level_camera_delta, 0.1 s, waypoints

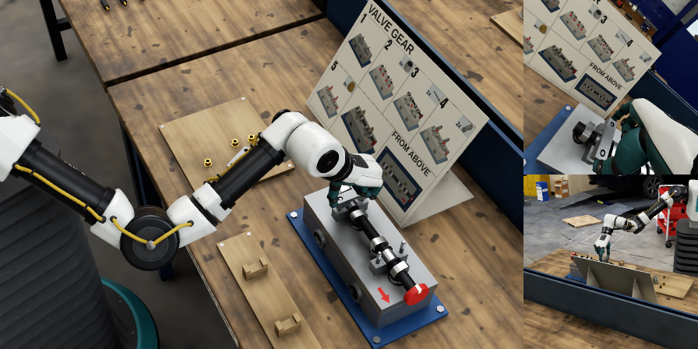R 178 1060 843, 0 100 0, 89 0 45, 46, tips 16 6 125, 15 87 125, 6 45 63, -10 43 56, -22 42 51. Base. Camera 1197, 0 76 64, 100 0 0

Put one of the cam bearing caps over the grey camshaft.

R500509500500500500485t500514500i501486500m500500500r500499500l500500500 B501500500
